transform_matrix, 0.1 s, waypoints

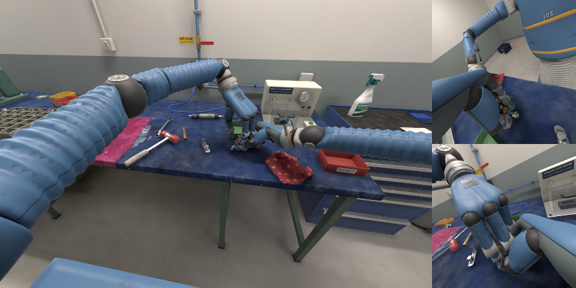R 732 -5 37, -7 79 -61, 100 9 0, 8, tips 27 50 198, 30 96 200, 11 72 101, -18 68 90. L 731 8 79, 0 0 -100, 57 82 0, 29, tips 27 -43 198, 42 -103 200, 10 -94 196, -18 -67 97. Camera 109 12 491, 79 13 -59, 16 -99 0
right matrix: -0.053 0.996 -0.067 0.732 0.610 0.085 0.787 -0.005 0.790 0.001 -0.613 0.037; gripper: 0.008; thumb: 0.027 0.050 0.198; index: 0.030 0.096 0.200; middle: 0.011 0.072 0.101; ring: -0.018 0.068 0.090
left matrix: -0.820 0.572 -0.001 0.731 0.572 0.820 0.000 0.008 0.001 -0.001 -1.000 0.079; gripper: 0.029; thumb: 0.027 -0.043 0.198; index: 0.042 -0.103 0.200; middle: 0.010 -0.094 0.196; ring: -0.018 -0.067 0.097

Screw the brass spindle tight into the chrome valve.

right matrix: -0.056 0.996 -0.072 0.732 0.614 0.091 0.784 -0.004 0.787 -0.001 -0.617 0.035; gripper: 0.000; thumb: 0.027 0.069 0.193; index: 0.032 0.078 0.194; ring: -0.018 0.067 0.092
left matrix: -0.824 0.566 -0.009 0.729 0.566 0.824 0.001 0.005 0.008 -0.004 -1.000 0.079; gripper: 0.040; thumb: 0.026 -0.045 0.198; index: 0.042 -0.106 0.200; middle: 0.012 -0.116 0.199; ring: -0.018 -0.065 0.105
